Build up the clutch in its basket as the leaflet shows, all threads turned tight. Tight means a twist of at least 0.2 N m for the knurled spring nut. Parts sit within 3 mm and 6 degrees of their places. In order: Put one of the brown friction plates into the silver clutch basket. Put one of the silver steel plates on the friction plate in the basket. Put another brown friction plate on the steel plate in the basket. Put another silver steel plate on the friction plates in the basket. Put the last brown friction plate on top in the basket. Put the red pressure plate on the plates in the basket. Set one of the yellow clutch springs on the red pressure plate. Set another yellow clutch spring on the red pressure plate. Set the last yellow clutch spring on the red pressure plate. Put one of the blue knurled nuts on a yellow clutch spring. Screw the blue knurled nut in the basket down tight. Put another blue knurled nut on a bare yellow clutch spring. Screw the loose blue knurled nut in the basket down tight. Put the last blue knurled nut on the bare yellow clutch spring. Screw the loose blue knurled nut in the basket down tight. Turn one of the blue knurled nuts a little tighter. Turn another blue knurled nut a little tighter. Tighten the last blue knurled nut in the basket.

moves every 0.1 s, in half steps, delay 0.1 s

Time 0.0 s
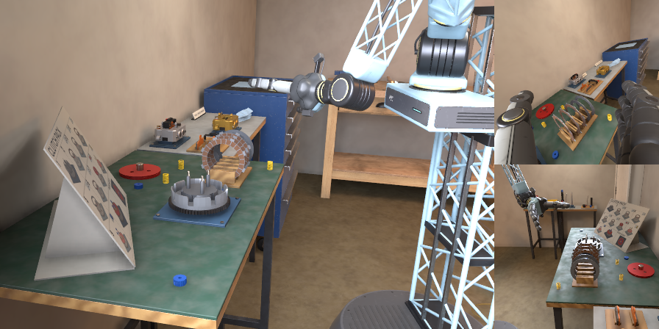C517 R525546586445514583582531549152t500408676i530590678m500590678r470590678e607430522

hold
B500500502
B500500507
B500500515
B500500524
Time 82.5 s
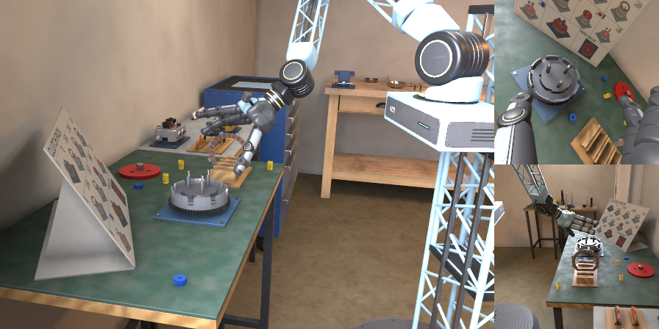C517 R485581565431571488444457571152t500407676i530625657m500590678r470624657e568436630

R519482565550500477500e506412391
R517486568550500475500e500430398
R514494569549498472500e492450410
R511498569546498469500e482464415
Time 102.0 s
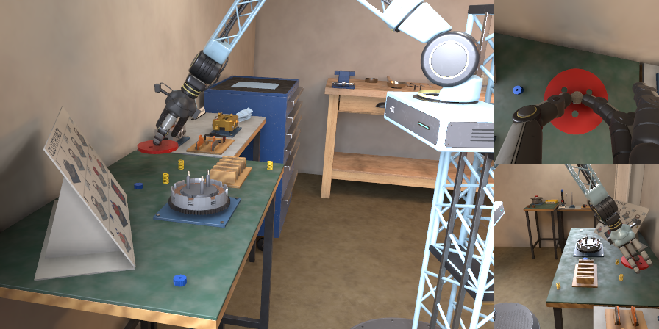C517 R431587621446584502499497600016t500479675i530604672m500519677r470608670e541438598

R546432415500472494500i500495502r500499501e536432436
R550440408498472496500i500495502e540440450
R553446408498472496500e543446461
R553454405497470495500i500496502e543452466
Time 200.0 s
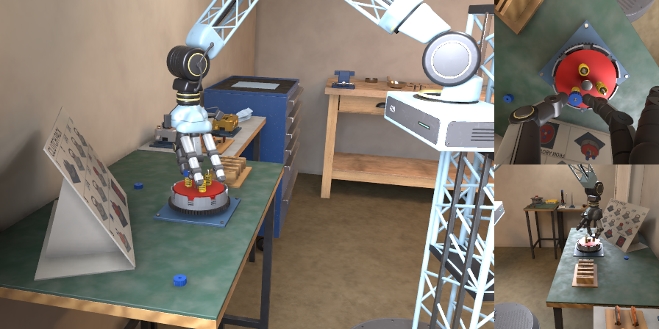C517 R463593544500600500553500415022t500474676i530624657m500519678r470623658e533446593

Rt500528488i500491507m500463480r500492506
Ri500492506r500492506
Ri500492506r500492506
Ri500492505r500492505
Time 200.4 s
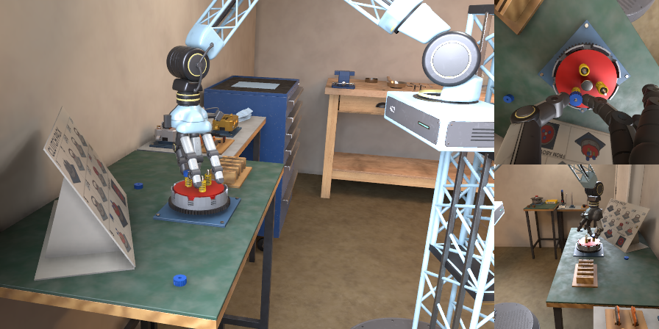C517 R463593544500600500553500415019t500476675i530615665m500518677r470614665e533446593

R501498499500504500500i500492505r500492505
R501498499500512500500i500492505r500492505
R500498500500520500500i500492505r500492505
R500498500500528500500i500492505r500492505
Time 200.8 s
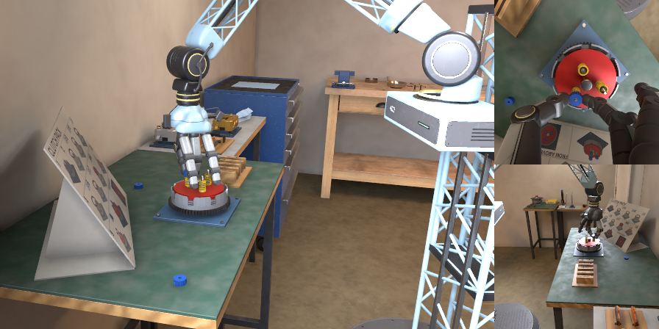C517 R463593544500600500546500411018t500476675i530605671m500518677r470604672e533445593

R501498499500534500500i500492504m500463481r500491504
R501498499501538501500
R501498499501538501500i500496502r500496502
R500498500500538500500i500497501
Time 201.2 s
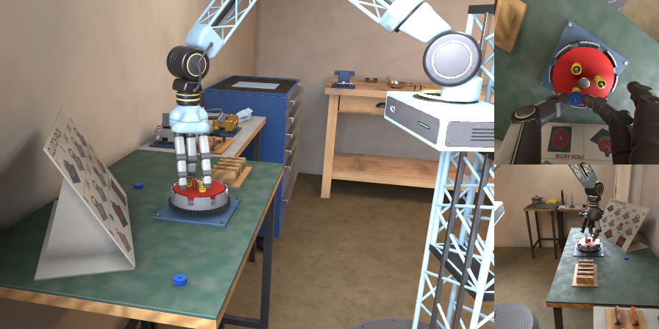C517 R463593544500600500522500403018t500476675i530597675m500518677r470595676e534443589

R500498500500532500500
R500498500500524500500
R500498500500516500500
R500500500500498500500
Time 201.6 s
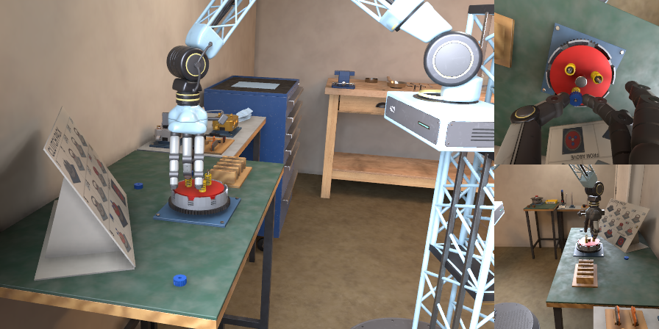C517 R463593544500600500506500400019t500476675i530595676m500518677r470595676e534442587

hold
hold
hold
hold
Rt500520492m500471486
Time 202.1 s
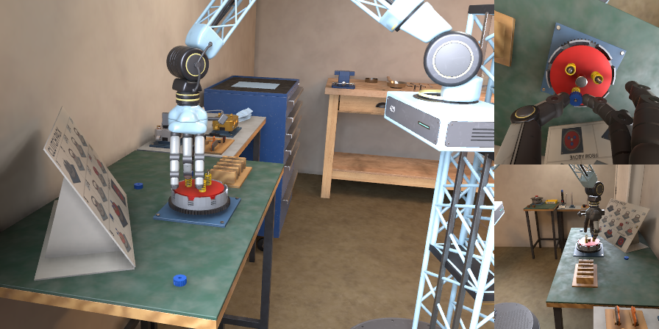C517 R463593544500600500509500400019t500476675i530595676m500518677r470595676e534443587

Rt500507498m500490497
Rt500499500m500500501
Rm500501500
Rt500499500
Rm500500499
Rt500498499m500502499
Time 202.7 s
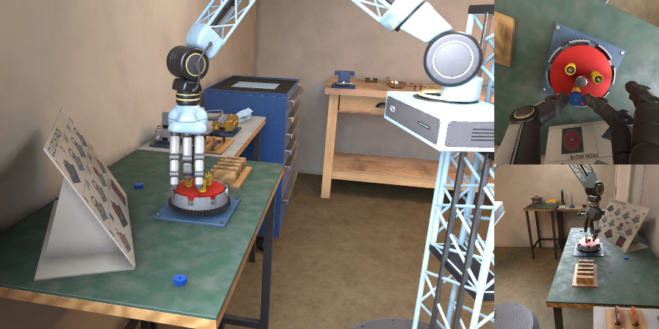C517 R463593544500600500509500400024t500474676i530595676m500521678r470595676e534442587

Rt500493500i500510495m500508500r500510495
Rt500492500i500517491m500509500r500517491
Rt500495500i500517490m500506500r500522486
R500494500500498500500t500499500i500516489m500502500
R500468500500492500500t500501500i500513491r500512490
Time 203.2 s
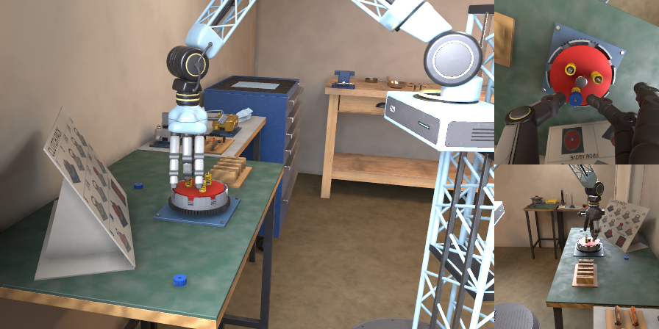C517 R463593544500600500509500400038t500467676i530611667m500529677r470614666e534442587

R497440503500480500500i500509493r500508494
R484432515500454500500i500506495r500506495
R469442529501430499500
R454464542500420497500i500505496
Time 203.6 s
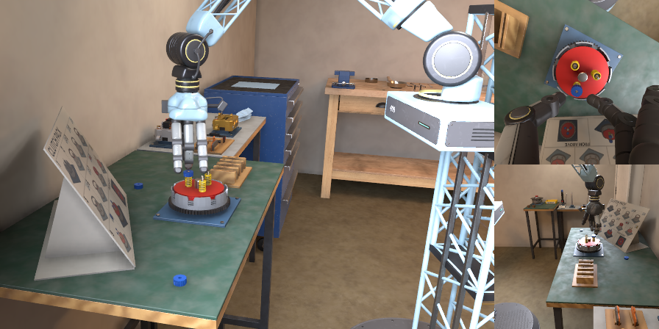C517 R461582546500600500531500405037t500468676i530620661m500529678r470624658e538439593

R445482550500420497500
R437500556501422499500
R431512559500424500500
R431522559500426500500
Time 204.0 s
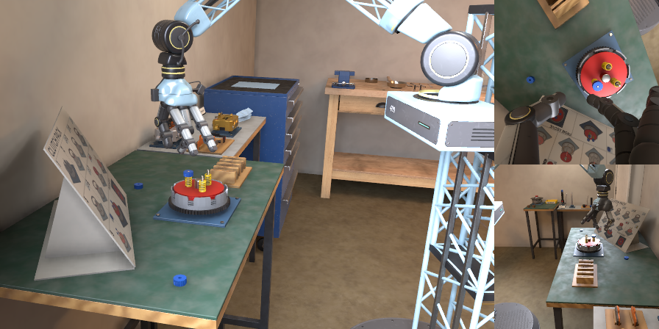C517 R449579556501600501578500437037t500468676i530625657m500529678r470625657e535451605

R433528563500428500500
R433534561501428499500
R434542559501428499500
R438548555500426500500
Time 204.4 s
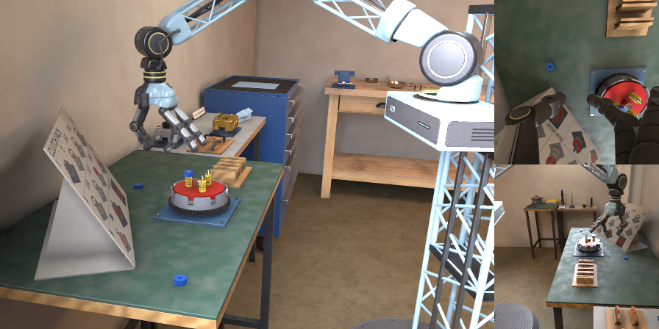C517 R435585569502600501599498485037t500468676i530625657m500529678r470625657e529468612

R443554549500426500500
R450558544500428500500
R461564532501432501500
R472562523500440503500
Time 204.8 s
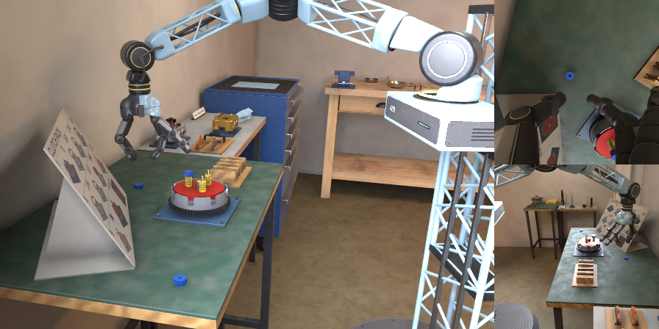C517 R424596579503600501593497537037t500468676i530625657m500529678r470625657e523485615

R485554511500456503500
R493544505500472500500
R499526499501486501500
hold
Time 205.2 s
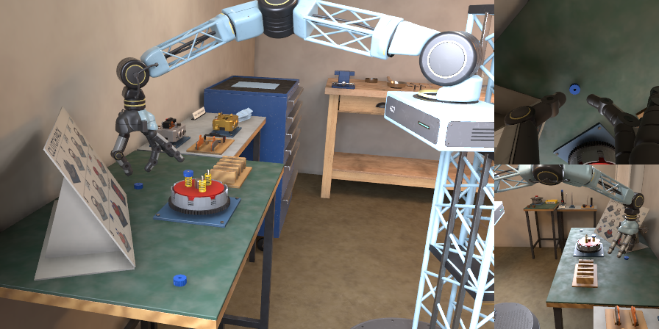C517 R421607582502600501579498562037t500468676i530625657m500529678r470625657e521493615

R501500499
R503500500500500500500
hold
R500500500
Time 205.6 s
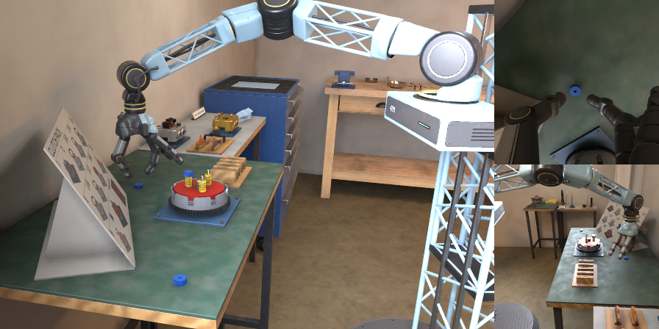C517 R421607582501600502578498562037t500468676i530625657m500529678r470625657e521493615

hold
R499504499
R500510500
R500512500
R500512500
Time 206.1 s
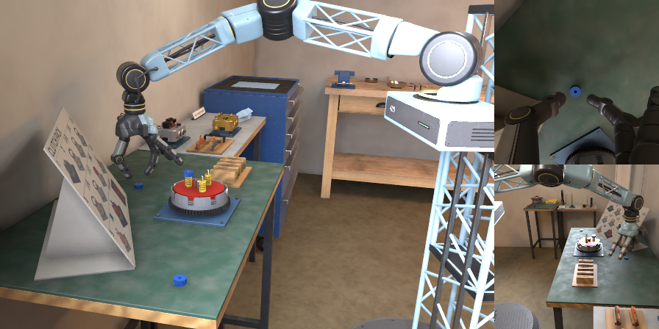C517 R421608582501600502578498562037t500468676i530625657m500529678r470625657e521494615

R499510499
R499512499
R500512500
R500512500
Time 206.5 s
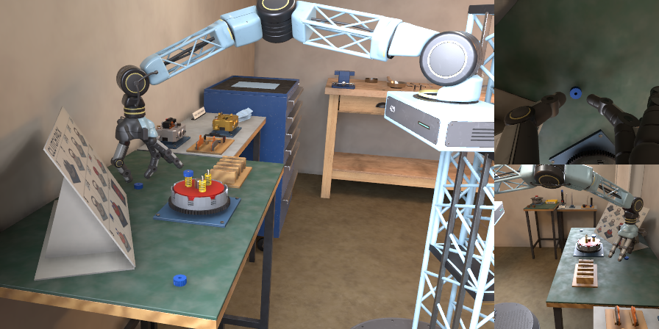C517 R420611581501600501578498562037t500468676i530625657m500529678r470625657e521496615

R500510500
R500510500
R500512500
R500512500
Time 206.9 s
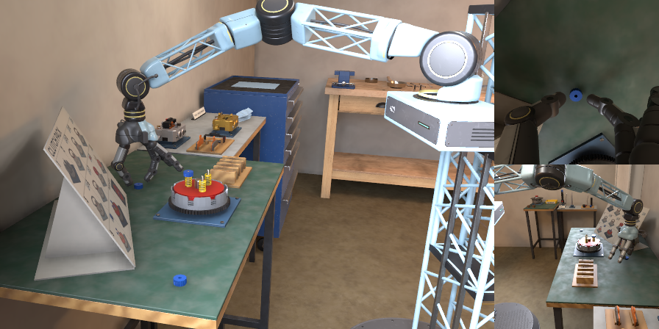C517 R420613581501600502578498562037t500468676i530625657m500529678r470625657e520497614

R501512499
R501510499
R501508499
R500508500
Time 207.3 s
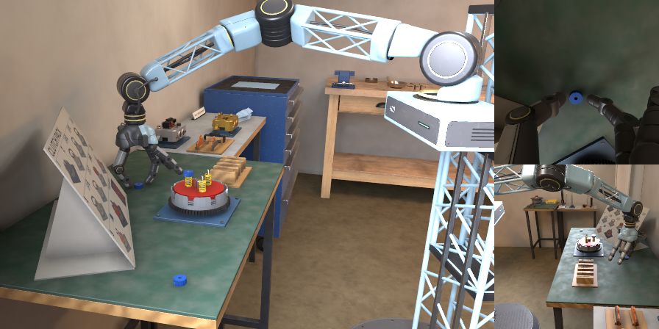C517 R420615581501600502578498562037t500469675i530625657m500529678r470625657e520498614

R500500500
Rt500500501
hold
hold
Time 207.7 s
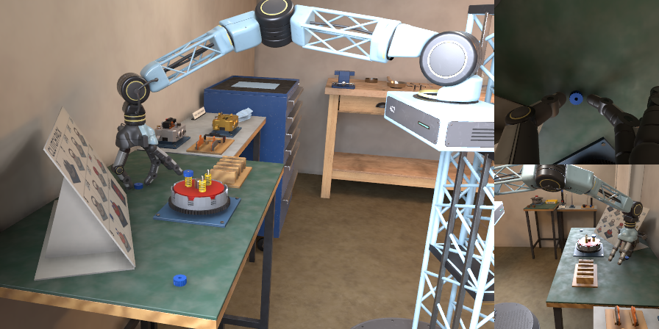C517 R420615581501600501578498562037t500469676i530625657m500529678r470625657e520498614

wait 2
Rt500503500m500498501
R501502501t500505500m500496501
Rt500505500m500496500
Rt500505500m500494500
Rt500505500m500494500
Rt500506500m500495500
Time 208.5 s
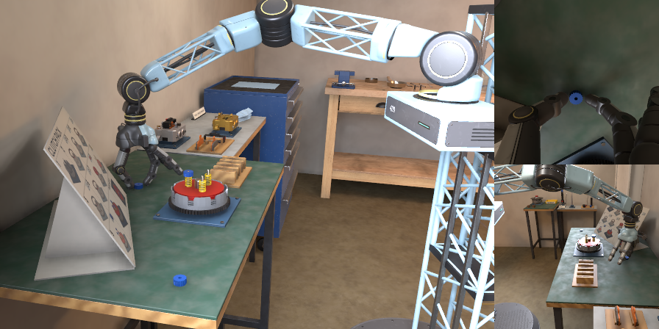C517 R420615581501600501578498562027t500473676i530625657m500524678r470625657e520498615

Rt500506500m500494500
R500504500t500501499m500498499
Rt500503498i500497502m500493497r500497503
R500502500t500504498i500493506m500491497r500493506
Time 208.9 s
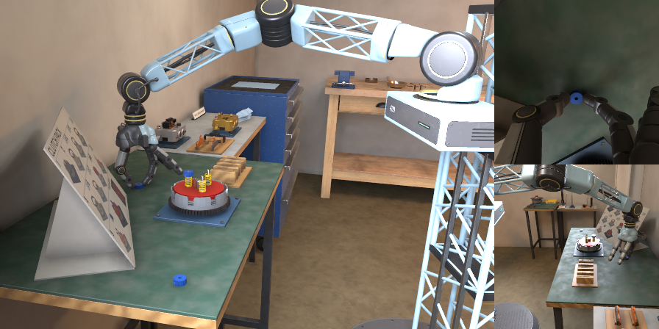C517 R420615581501600501578498562022t500476676i530625657m500521679r470624657e520498615

R500498500i500493506r500493506
R501492501t500505499i500492506m500493498r500492506
R500482500i500492506r500492506
R500478500i500492506r500492506
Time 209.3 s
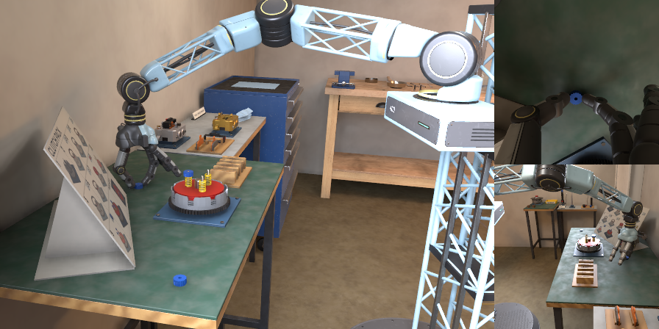C517 R421615581501600501578498562021t500476676i530616664m500520678r470616664e520497615

R500484500i500492505r500492505
Ri500492505r500493505
hold
Ri500494503r500495503
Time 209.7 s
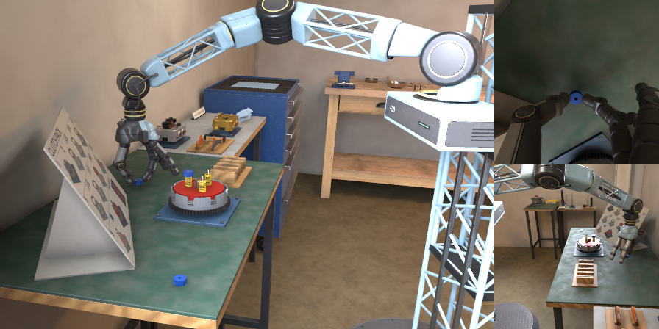C517 R421612581501600502578498562021t500476676i530606671m500520678r470607670e521496615

R500496500500496500500r500499500
R504474498500480500500i500496502
R508448497499458499500r500499500
R521430489499434499500r500496502
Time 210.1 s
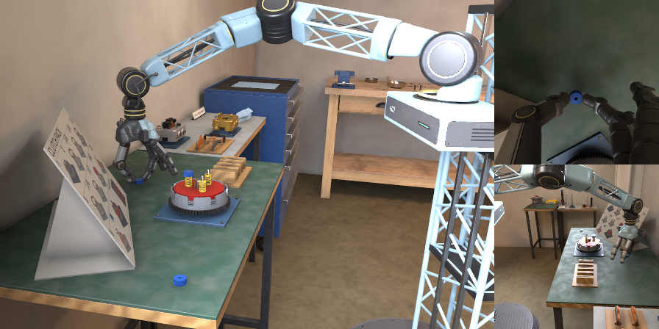C517 R421609581501600502572498569021t500476676i530601673m500520678r470605671e522493616

R533428478499420499500
R545430471499412499500
R555432469499412499500
R562440464499412499500
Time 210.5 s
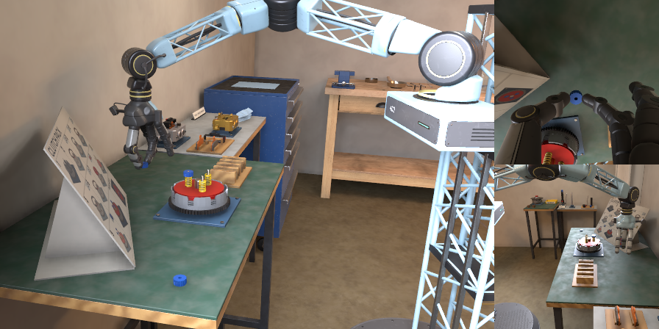C517 R428594577500600501522498598021t500476676i530600674m500520678r470601673e528483622

R566446459497412497500
R571452456497412497500
R573456458499414499500
R574460456499414499500
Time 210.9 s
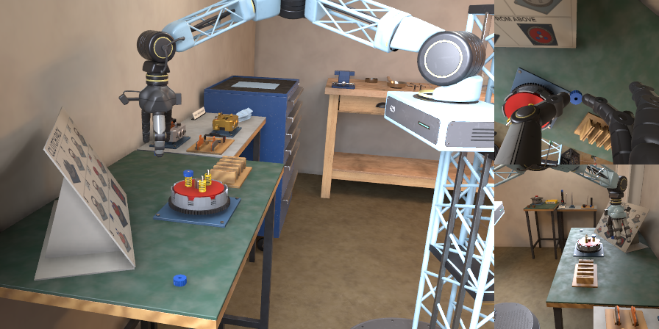C517 R442583568499600501460499592021t500476676i530600674m500520678r470601673e536475629

R574466453500414497500
R575474455500412497500
R575480455499410499500
R573488458499410499500
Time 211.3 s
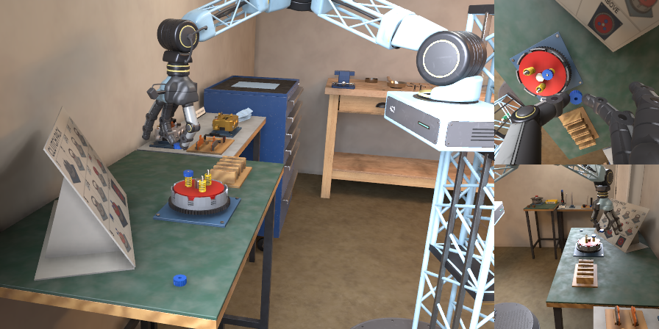C517 R458576559499600500413499550021t500476676i530600674m500520678r470601673e542472634

R566496459500410497500
R557510463501410499500e504526520
R549524469500410500500e500536518
R537534479499420499500
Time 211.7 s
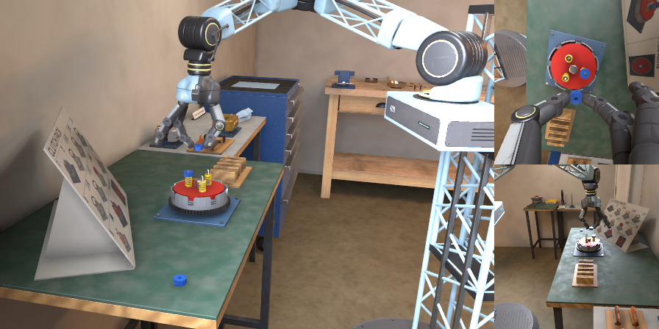C517 R471576551498600500401498487021t500476676i530600674m500520678r470601673e543475638

R522542487500432497500
R509544492501452499500
R505540497500470500500
R503524500500486500500
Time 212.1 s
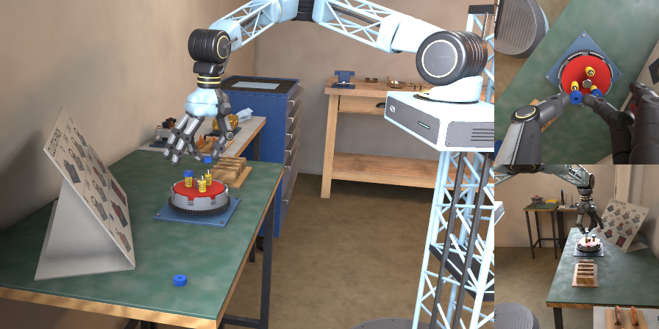C517 R475585549499600499416499446021t500476676i530600674m500520678r470601673e542482639

hold
hold
hold
R500500503
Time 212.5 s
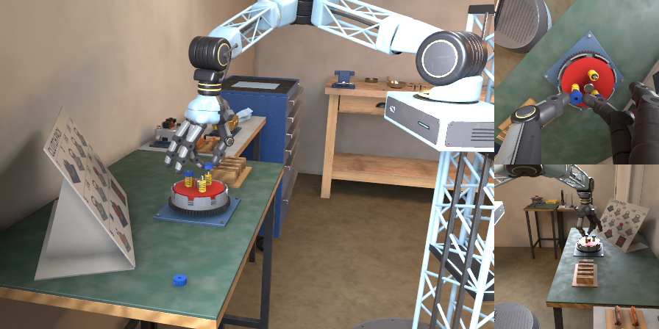C517 R475587549499600499418499443021t500476676i530600674m500520678r470601673e541483639

R499502504
hold
R501502501
hold
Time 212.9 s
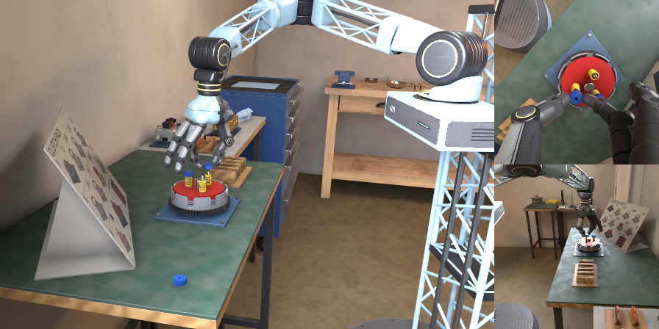C517 R475587549499600499418498443021t500476676i530600674m500520678r470601673e541483639

R500500500
hold
hold
hold
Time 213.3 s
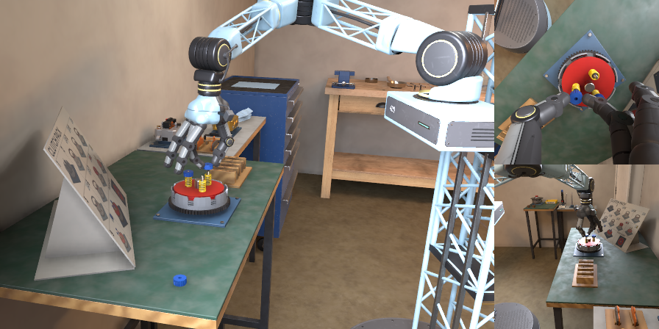C517 R475587549499600499418498443021t500476676i530600674m500520678r470601673e541483639

R500502500
R501504501
R501504501
R501504501
hold
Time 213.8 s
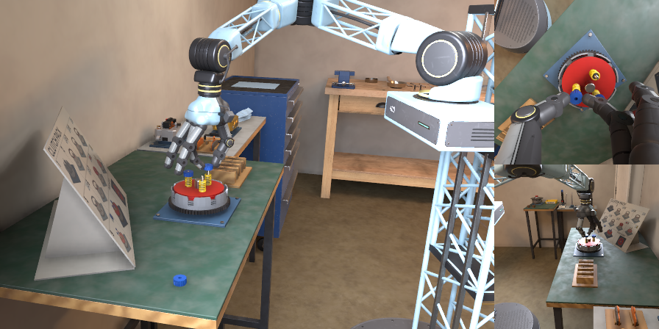C517 R475588549499600499418498443021t500476676i530600674m500520678r470601673e541483640

R499502499
hold
hold
R500502500
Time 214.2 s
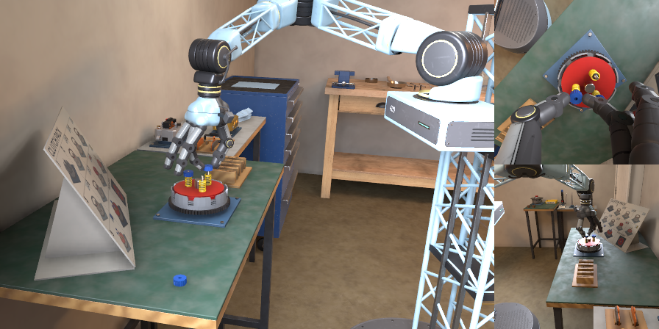C517 R475589549499600499418499443021t500476676i530600674m500520678r470601673e541484639

hold
R500504500
R500506500
R501508501
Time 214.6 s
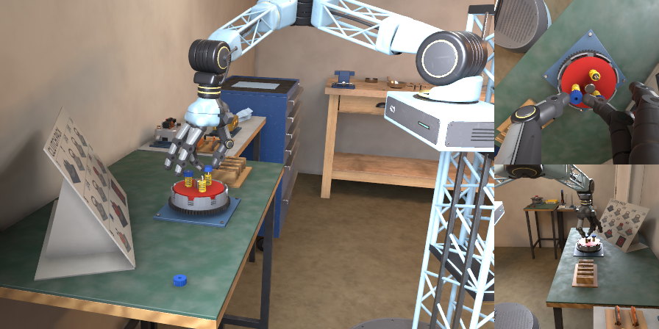C517 R475589549499600499418499443021t500476676i530600674m500520678r470601673e541484639

R500506500
hold
R500500500
hold
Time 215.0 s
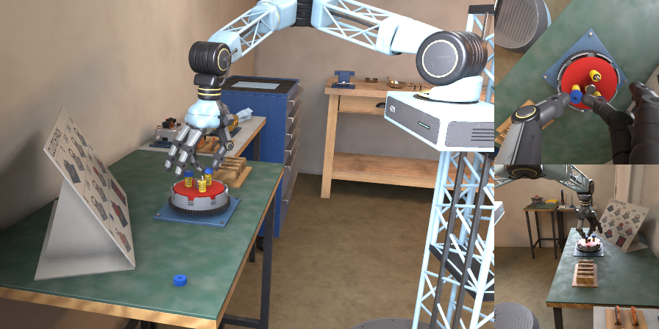C517 R475590549499600499418499443019t500476676i530600674m500519678r470601673e541484639

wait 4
Rr500499500
Rt500502499m500498499
Rt500499500m500501500r500501500
Rr500501500
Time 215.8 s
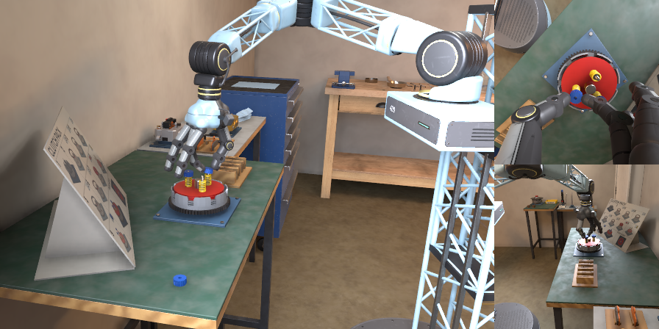C517 R475590549499600499418499443020t500476676i530600674m500519678r470600673e541484639

Rt500499500m500501500
Rt500499500m500501500
Rt500498500m500502500
Rt500495500m500504500
Rm500503500
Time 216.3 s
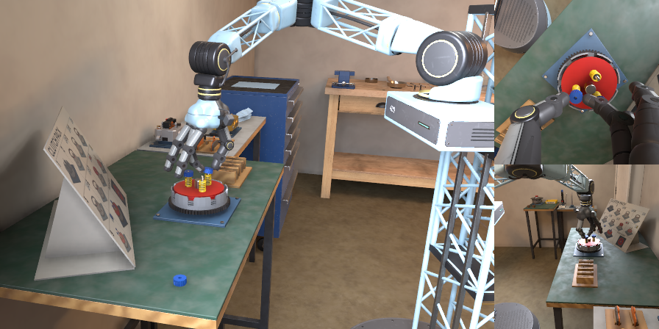C517 R475590549499600499418499443024t500474676i530600674m500521678r470601673e541484639

Rt500498500i500506497m500503500r500505497
Ri500514491m500502500r500514491
R500504500t500501500i500516490m500502500r500516489
R500510500i500515489r500515489
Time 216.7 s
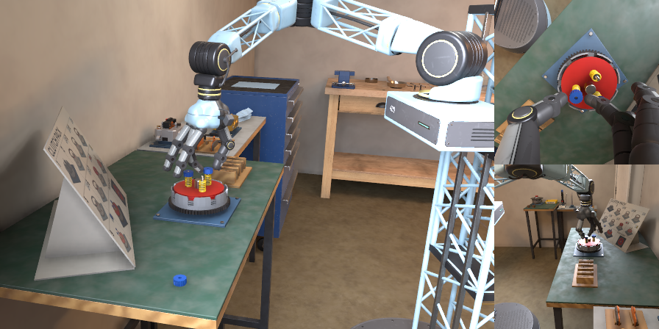C517 R475590549499600499418498443030t500471676i530609669m500525678r470610668e541485639

R500510500i500511491r500511492
Ri500507494r500507494
Ri500505496r500504497
hold
